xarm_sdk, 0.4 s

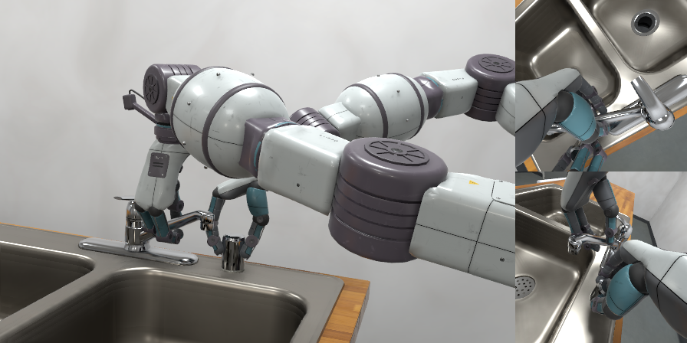R 859 -141 46, 1 22 -98, 100 0 1, 30, tips 23 32 153, 30 80 154, 6 84 154. L 962 -98 86, -2 -65 -76, -3 -76 65, 14, tips 22 -41 153, 30 -77 155, 6 -74 155. Camera 532 837 362, 28 -95 -17, -95 -29 6
right.set_servo_cartesian([858.8, -140.7, 45.7, 179.3, -12.6, 90.3])
right.set_gripper_position(217)
right.move_thumb(23.0, 31.5, 152.8)
right.move_index(30.4, 80.4, 153.8)
right.move_middle(5.6, 84.2, 153.9)
left.set_servo_cartesian([962.0, -98.3, 86.2, 139.7, -0.3, -1.9])
left.set_gripper_position(100)
left.move_thumb(22.1, -40.9, 152.7)
left.move_index(30.3, -77.0, 154.5)
left.move_middle(5.9, -73.5, 154.7)

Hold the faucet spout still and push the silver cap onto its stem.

right.set_servo_cartesian([859.4, -141.9, 44.7, 179.8, -12.4, 90.1])
right.set_gripper_position(246)
right.move_thumb(22.2, 28.9, 153.2)
right.move_index(30.4, 81.4, 153.8)
right.move_middle(5.6, 86.1, 154.1)
left.set_servo_cartesian([962.6, -98.4, 86.7, 139.7, -0.2, -1.9])
left.set_gripper_position(127)
left.move_thumb(22.4, -38.6, 153.0)
left.move_index(30.3, -79.2, 154.8)
left.move_middle(5.8, -75.6, 155.1)
